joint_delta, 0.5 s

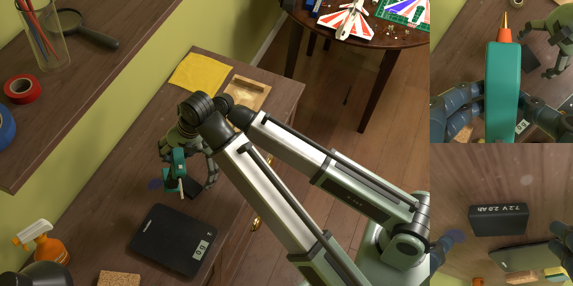R joints 4 102 204 32 -95 -165, 690 -88 61, 12 52 -85, -97 24 0, 107, tips 0 -63 145, 12 61 147, -12 61 147. L joints -16 121 275 -2 -105 51, 690 -3 265, 28 -4 -96, -78 -60 -20, 25, tips 0 21 145, 12 -21 146, -12 -21 146. Torso joints 430. Camera 292 623 1299, 25 -55 -80, -90 -44 2

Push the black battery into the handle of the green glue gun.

R498494502500506499501t500500500i500501499m500500500 L500500500500500500485t500469485i500527488m500528487
